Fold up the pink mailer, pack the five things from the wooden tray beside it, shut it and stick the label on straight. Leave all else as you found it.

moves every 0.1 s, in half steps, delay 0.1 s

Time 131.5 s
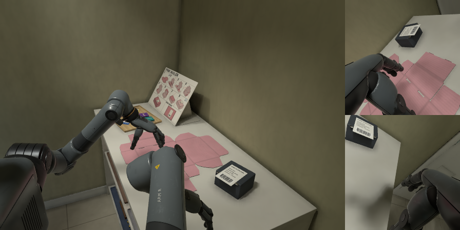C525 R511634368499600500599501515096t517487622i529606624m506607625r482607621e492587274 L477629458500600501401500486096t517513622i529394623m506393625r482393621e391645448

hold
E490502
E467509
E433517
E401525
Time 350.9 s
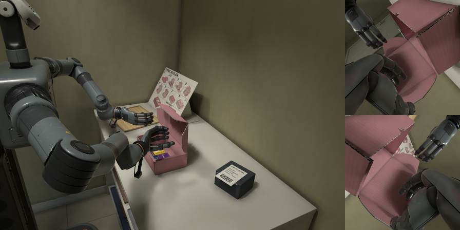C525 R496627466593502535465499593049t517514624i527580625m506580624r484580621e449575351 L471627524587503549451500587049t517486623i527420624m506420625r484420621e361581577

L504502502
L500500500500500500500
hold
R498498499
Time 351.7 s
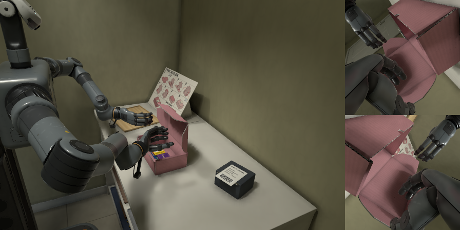C525 R497627466594503535465499594050t517514623i527580625m506580624r484580621e449575351 L471628524587503549451500587049t517486623i527420624m506420625r484420621e361581577

hold
R520492461 L482492540
R537484424t500497500i500503500m500503500r500503500 L464482578t500503500i500498500m500497500r500497500
R538476421501500503500t500491500i501508500m500508500r499508500 L464474580497502503500t500508500i501492500m500492500r499492500
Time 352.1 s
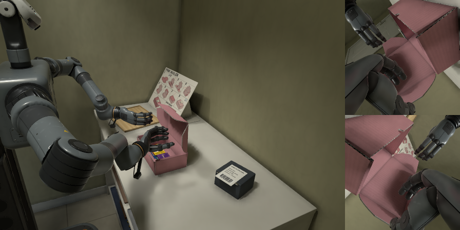C525 R500626460594503535465499594050t517514623i527580625m506580624r484580621e445569347 L469627530587503549451500587050t517486623i527420624m506420625r484420621e353575578

R535472437501500507500t500486500i501513500m500513500r499514500 L475474565493502506500t500514500i501487500m500486500r499487500
R529478465502498519500t500484500i501515500m500515500r499516500 L494478541483504512500t500516500i501484500m500484500r499484500
R522484490502496529500i501511500m500511500r499511500 L509482519476506518500i501490500
R517484501502496534500 L515482507473506521500i501494500
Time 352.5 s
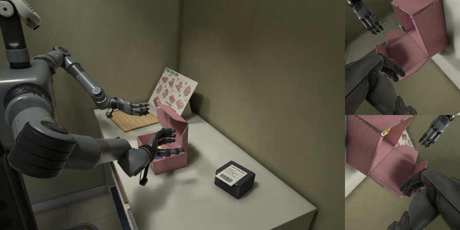C525 R506621449592512537464494593080t517498624i528595625m506595624r483595621e440558345 L465622542588514545454504588079t517501624i528405625m506405625r483405621e345564578

R514480502504496535500 L516480503473506521500
R514478504504496535500 L516476503473506521500
R515480507504496535500 L516478503472506523500
R515480507504494535500 L520478500472506523500
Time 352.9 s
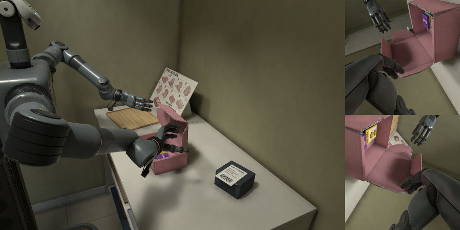C525 R509618450585535540464482592087t517495623i528598625m506598624r483598621e439554345 L468618542586536536456515589087t517505623i528402625m506402625r483402621e345558577

R516480507504494535500 L521478503473506521500
R515482507502496534500 L519478502474506519500
R513482506504498530500 L517480501476506518500
R514482504505498528500 L516482503476506518500
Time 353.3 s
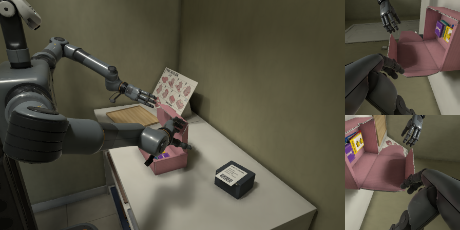C525 R512615452572554544466472590087t517495623i528598625m506598624r483598621e440554345 L472614542580555523457527586087t517505623i528402625m506402625r483402621e349551577

R515484505505496528500 L516484503477506516500
R512486508505496528500 L516486503479506517500
R511486509504496530500 L518484504476506518500
R514482508505494533500 L518480504473506521500
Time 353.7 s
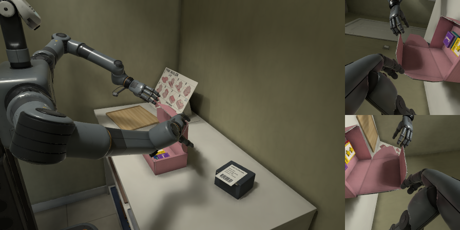C525 R515612453558567547472463588087t517495623i528598625m506598624r483598621e443555347 L475611542573568509457535583087t517505623i528402625m506402625r483402621e354548576

R515482507504494535500 L519480502472506523500
R515484507503494537500 L521480503473506521500e527516503
R515486507505496537500 L521484503473506521500e522526505
R514486508503496537500 L519488502473506521500e527522503
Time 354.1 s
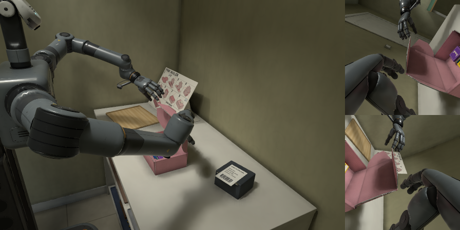C525 R518608455536578550479454586087t517495623i528598625m506598624r483598621e449555352 L479607542560579490454545577087t517505623i528402625m506402625r483402621e359550577

R512486517503496532500 L521484497475506517500e534522502
R509486528503496528500 L529486485478506514500e539522500
R497494556503498517500 L544494456487504509500e547524497
R484504583 L555504433e553532495
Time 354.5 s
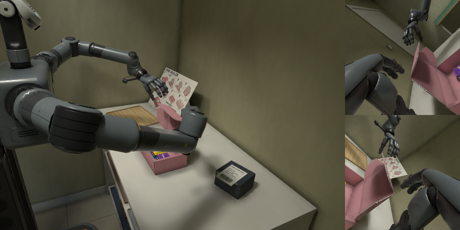C525 R519606460516583553487449585087t517495623i528598625m506598624r483598621e456556358 L484605539549583473451551571087t517505623i528402625m506402625r483402621e368555577

R480530579499504502500 L548532434500496500500e548542496
R482550558500506500500 L532550449501492498500e532546497
R489538530 L515536472
R494512508 L503512488
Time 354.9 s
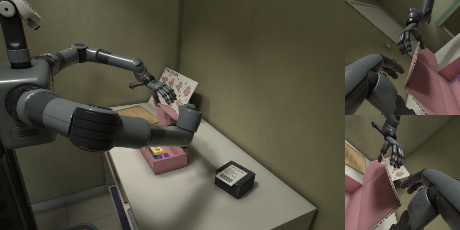C525 R515613475516584552490449585087t517495623i528598625m506598624r483598621e461561363 L493612527548584474449551569087t517505623i528402625m506402625r483401621e376563576

R496500498
hold
L499500502500498500500
hold
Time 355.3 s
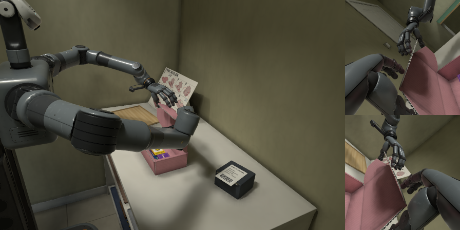C525 R515614475516583553490448585087t517495623i528598625m506598624r483598621e460561363 L493612526549583474449551569087t517505623i528402625m506402625r483401621e376563576

R502500501
R502502501
hold
R502500501
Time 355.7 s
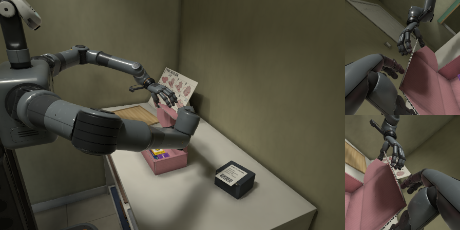C525 R515614475516583553490448585087t517495623i528598625m506598624r483598621e461561363 L493612526549583475448551568087t517505623i528402625m506402625r483401621e376563576

hold
hold
R487506500502508501500 L491506487498486499500
R475512502504514502500 L483512470496472500500
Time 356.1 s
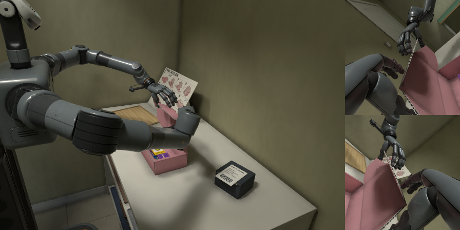C525 R515614476517583553491448585087t517495623i528598625m506598624r483598621e460562362 L494613526550583475447552567087t517505623i528402625m506402625r483401621e375561576

R468510503504516502500 L478510461494470499500
R470508504506518501500 L482508463493472497500e530396468
R470512508506516501500 L484510468495474496500
R462516511508514501500 L481514469495480496500
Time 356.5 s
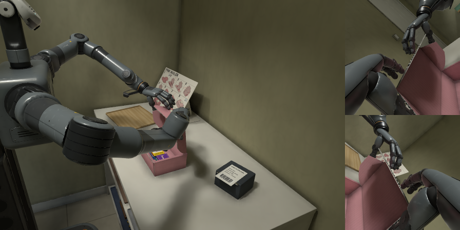C525 R509616476522582553502445583088t516494623i528598625m506598624r483598621e456568357 L490615518555581482435556552088t516506623i528401625m506402625r483401621e380541570

R453518512513512501500 L477520463493486492500
R453526501513502500500t502501501 L468528464493498490500
R456536486511490496500t502502501 L459538470495510491500t502497501
R460546482506480496500 L458548476499520493500
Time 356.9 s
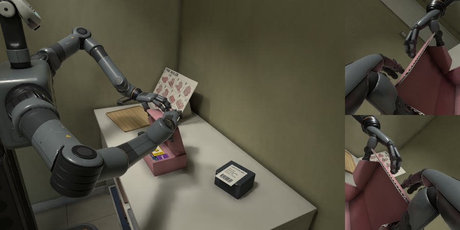C525 R499621477525577559506439579089t516493623i528598625m506598624r483598621e448583351 L484619512561577482435561545089t515507623i528401625m506402625r483401621e380544571

R464554483503474497500t502503501e501488498 L462554483500526496500t503497501
R471554487503472499500 L468552488499530497500t503497501
R475552487501470498500t502503500i500499500 L474552490500530496500
R483542490501474498500 L479542493499524497500
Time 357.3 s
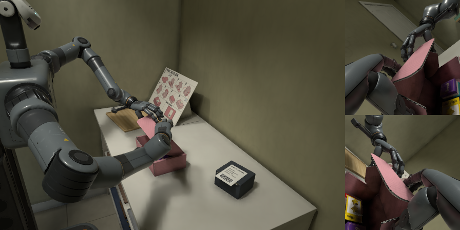C525 R492631473515575565490436576088t517494624i528600625m506598624r483598621e450581352 L476630508559576471447563557086t517504624i528401625m506402625r483401621e375559576

R492522494i500498500 L487522494498514499500t499500500
Ri500497500 Lt499501500
R498502499 L498500499501500498500
L500500500i500502501
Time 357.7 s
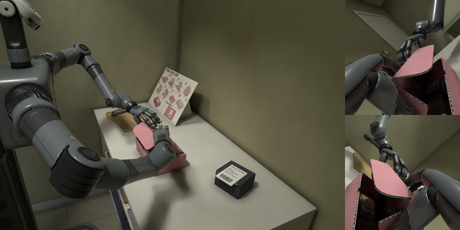C525 R490636472510574566483436575087t518495623i528599624m506598624r483598621e451581353 L474635507557575466453564561086t517504624i528401624m506402625r483401621e375562576

Ri500497501
Rt500502501
R504500502500502500500t500499501i500499501m500503500r500503500 Li500502500
R512498503497508501500i500500501
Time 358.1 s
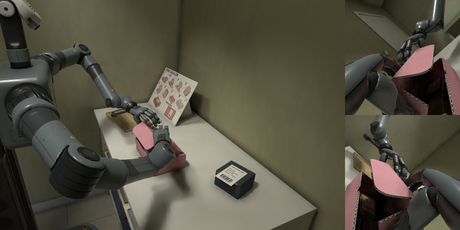C525 R490636472510575566483436575087t518495623i528599625m506598624r483598621e451581353 L474635507557575466453564561086t517505624i528401625m506402625r483401621e375562576

R517498506496512500500t500499500i500501501 Li500502500
R519498506494514499500i500502500
R521498507496516500500
R519498506496516500500t500501500
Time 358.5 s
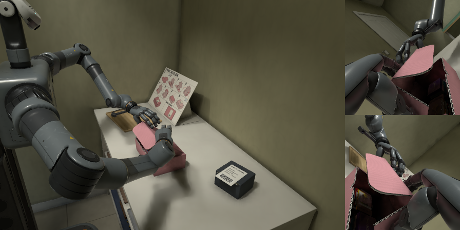C525 R494635473515577562490439579092t517492623i528600625m506601624r483601621e451582353 L474635507557575466453564561086t517505624i528402625m506402625r483401621e375562576

R515498505496512500500t499501500
hold
R502500501t499500500
Rt500499500
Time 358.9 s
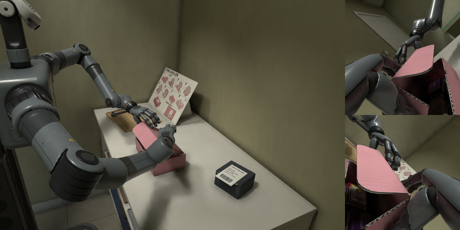C525 R497635474519579559496441580091t517493623i528600625m506601624r483601621e450583353 L474635507557575466453564561086t517505624i528402625m506402625r483401621e375562576

hold
R500502500500498500500t500501500m500499500r500499500
R497504501500492500500t500501500
R496508500500490500500
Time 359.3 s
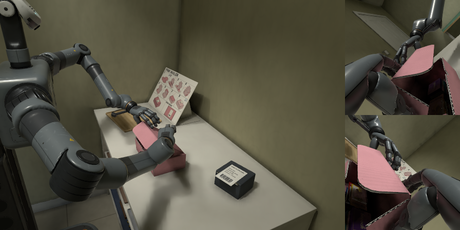C525 R496636474518578559494441580091t517493624i528600625m506601624r483600621e451582354 L474635507557575466453564561086t517505624i528402625m506402625r483401621e375562576

R496510498503490499500
R497512497507492499500t500499500i500501500m500501500r500501500
R497510497509492500500
R498510499506492501500t500501500i500499500m500500501r500500499 L490486502502500501500r500503500
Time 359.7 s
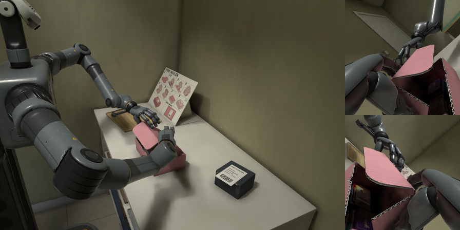C525 R495638474514576564488437577092t516493623i529602625m506601624r483601621e452583355 L474635507557575466453564561086t517505624i528402625m506402625r483401621e375562576

R497512501500492500500m500499500r500499500 L470456504504498500500t500494501i500504501m500502500r501506500
R497514501496492500500m500499500 L455444497507494499500t500488502i500507501m500503500
R499512502t501499500 L453462479509492500500t500487502i500507501m500504500e468446499
L452480461513492501500t500491501r500496500
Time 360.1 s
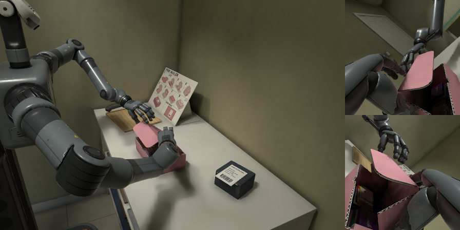C525 R495638473511577563484439577089t516495624i529601625m506600625r483600621e454582356 L465626506559576472451561562073t517495626i528408626m506404625r483407621e366553577

Rt502498500 L457490459513492501500t500506498i500499499m500503500r500504500
L470498464504496500500t500503498i500503499m500508500
Ri500499500 L482504468t500500498i499506499m500505500r501509500e500518504
Rt502496499 L487506470498500499500t500495499i500503500m500505500r500505500e480558515
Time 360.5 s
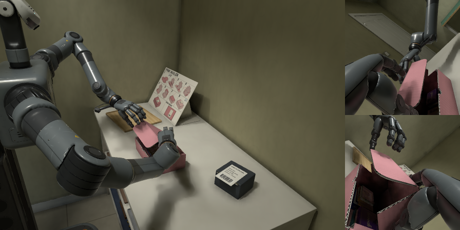C525 R495638473511577563484439577089t516495624i529601625m506600625r483600621e454582356 L458625497560577477449559563068t517496624i527412625m506411625r484411621e368549576

Ri500498500 L487504470497500497500t500498500i500503500m500504500r500504500e468580516
Rt502496499 L486502472497502497500m500501500e466578513
L490502460495502496500t500494500i500505500m500502500r500505500e486570507
Rt503496499 L499510434494500493500t500497500i500502500m500504500r500503500
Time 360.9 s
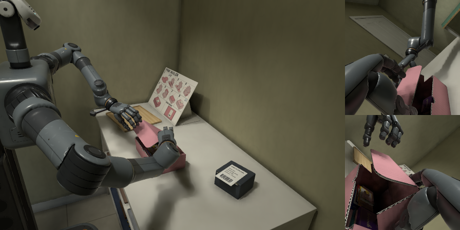C525 R495638474511577563484439577090t516494624i528600624m506600625r483600621e454581356 L455625490562574475451562562062t517493624i527415625m506413625r484415621e362565578

L514518412494500493500i500504500m500505500r500504500
L535524408t499497500i500504500m500505500
L547530420t500494500m500501500r500502500
L545538444t500501500i500501500m500501500
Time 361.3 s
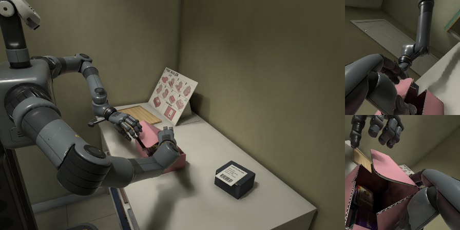C525 R495638474511577563484439577090t516494623i528600624m506600625r483600621e454581356 L462630471565571473453565560052t517488624i527420625m506418625r484419621e382577573

L534538469t500500499i500502500m500501500
Ri500499501 L516520490t500491499i500506499m500505499
Rt503496499 L504506500t500498500i500501500m500501500
Li500498500
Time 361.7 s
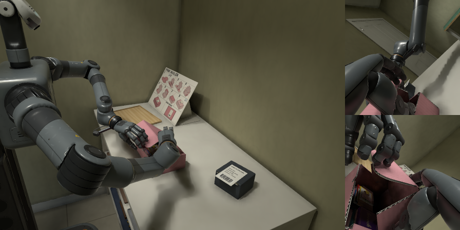C525 R495638474511577563484439577090t517494623i528601625m506600625r483600621e454581356 L466635467565571473453565560043t517482623i526424624m506421624r484419621e388582570

Rt503495499
Ri500498500 Li500498500
hold
hold
L504502502
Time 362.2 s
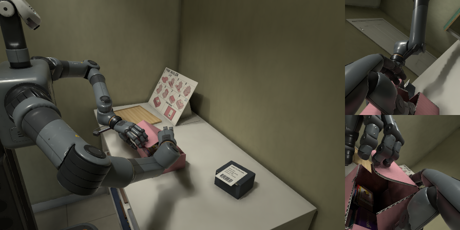C525 R495638474511577563484439577090t517494623i528600625m506600625r483600621e454581357 L466635467565571473453565560049t517486624i527420625m506420625r484419621e388582570

hold
L502500501
Rt503496499
Rt503497499
R500512500500500500500t503498499 L505510502
R500512500500498500500t503498500i500498500m500499500r500499500 L510520507e492522499
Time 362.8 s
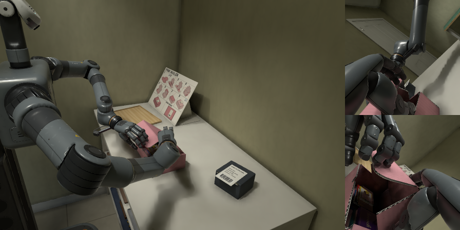C525 R495638474511577563484439577090t517494623i528600625m506600625r483600621e454581357 L466635467565571473453565560049t517486624i527420625m506420625r484419621e388582570

R500510500497496501500t503498500 L512528508500498500500e491532496
R497512501497496501500t502500501m500498500 L512530508e495526496
R497512501497494501500t500504501i500497501m500499500r501494500 L513528506
R498514499494492499500t500509501i500495501m500498500 L513528506500500500500r500502500
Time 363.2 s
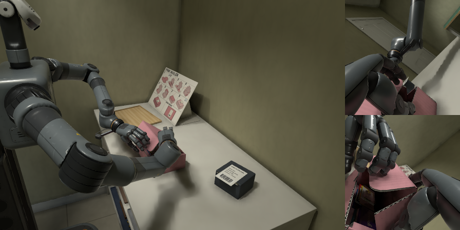C525 R495638474510578561481441578087t517495624i528599624m506599625r483599621e455580357 L468640468565571474453565560049t517486624i527420625m506420625r484418621e387588569

R497514501492490499500t501513501i499492502m500497500 L513530506
R497514501488488497500t501506500i500495501m500499500r500499500 L510532507r500502500
R496514505485484495500t502502500r500499500 L505530504
R493514506480484495500t502501500i500496500m500499500 L500528500
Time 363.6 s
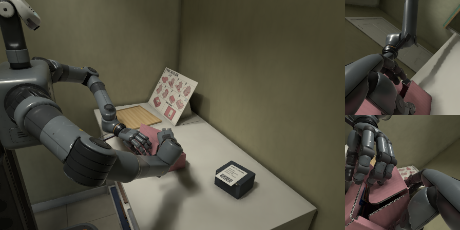C525 R494640473508583555473448581077t516503625i528596625m506597625r483594621e458576361 L470647469565571474453565560049t517486624i527420625m506420625r484420621e385593568

R495512502486488498500t501504500r500498500 L500520500
R497510501t501505500i500497500m500498500
Rt501506500i500497500
R497508501500500500500t501501500i500499500m500501500
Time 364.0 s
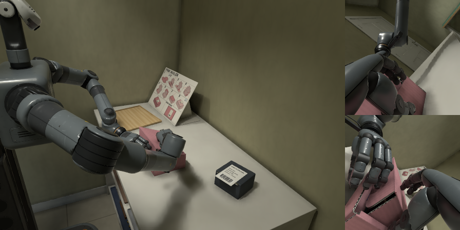C525 R493641473506587549467456583074t516504624i528595625m506596625r483592621e460573363 L470650469565571474453565560049t517486624i527420625m506420625r485421621e385595567

Rm500501500 Lr500499500
hold
hold
R497510503491494496500 L500502500
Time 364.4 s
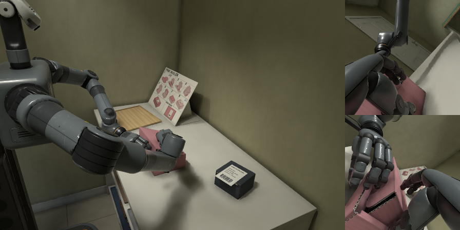C525 R493641473506587549467456583075t516504624i528595625m506596625r483592621e460573363 L470650469565571474453565560049t517486624i527420625m506420625r484420621e385595567

R494514504478488490500 L497502501500498500500
R490518507473488488500t501503500i500495500m500497500r500497500 L492492499r500498500
R490520507471490487500t501503500i500495500m500496500 L485480495500498500500
R492518503473492488500t501504500i500495500 L484466497
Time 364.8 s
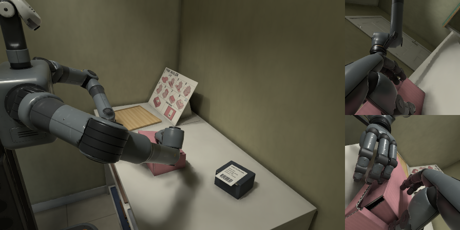C525 R492643473511594533457474587071t516506624i528593625m506594625r484590621e464566368 L468648468566571475452565559049t517486624i527420625m506420625r485421621e385594568

R495518502476494489500t501506500i500494501m500496500r500498500 L488456503
R495516502481496489500t501508500i499493501m500496500r500497500 L489454510
R497516503483496490500t501506500 L491456516
R497514503486498492500t501502500i500496500m500499500 L491462524r500501500
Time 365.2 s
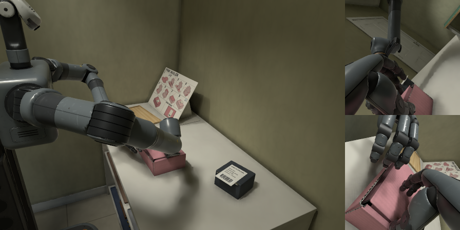C525 R492645473519596519453492588064t515509624i527590625m506590625r484587621e467560374 L465639470566571475452565559049t517486624i527420625m506420625r484419621e384585571

R497512501488500492500 L490468533
R499512502489500495500i500498500 L490470537
R499512502491498496500t502500500i500499500m500501500 L490472537
R500512500494500495500t501498500i500501500 L495482526
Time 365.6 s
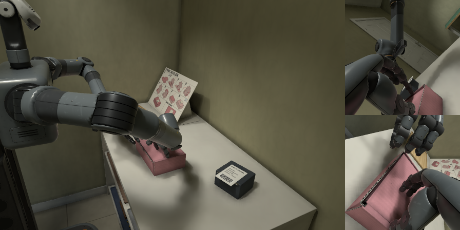C525 R491646474523597513452500588063t516509624i527588625m506590625r484586621e468556377 L462632478566571475452565559049t517486624i527420625m506420625r484420621e377577575

Rt501497500r500504500
Rt500495500i500501500m500499500r500503500
R501514498t500495500i500502500m500501500r500504500
Ri500502500
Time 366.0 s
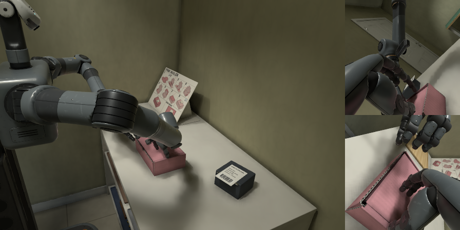C525 R491646473524596512452501588068t517505624i527589625m506590625r484590621e468556377 L462631479565571475452565559049t517486624i527420625m506420625r484420621e375576576

Ri500502500m500501500r500501500
R502498496t500503500i500496500m500495500r500495500 L503500517
R506458492t500509500i499490500m500489500r501489500 L508498559502502505500
R513430486502506501500t500510500i499488500m500488500r501488500 L511496593506506507500
